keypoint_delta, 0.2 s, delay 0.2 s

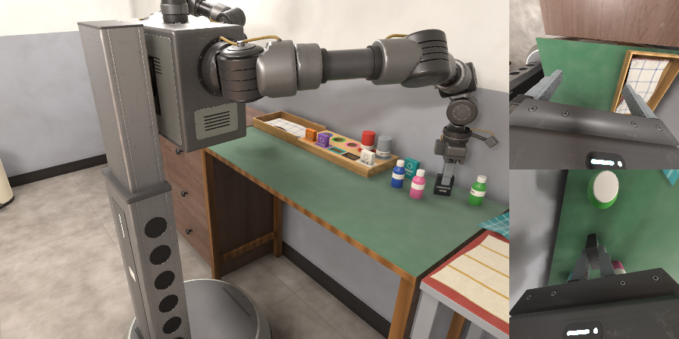R 544 496 922, 0 100 0, -33 0 -94, 17. L -75 380 1447, 1 100 0, 88 -1 47, 110. Base. Camera 547, -1 44 90, 100 2 0

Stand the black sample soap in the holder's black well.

R499470500499500496502500504 L500500500
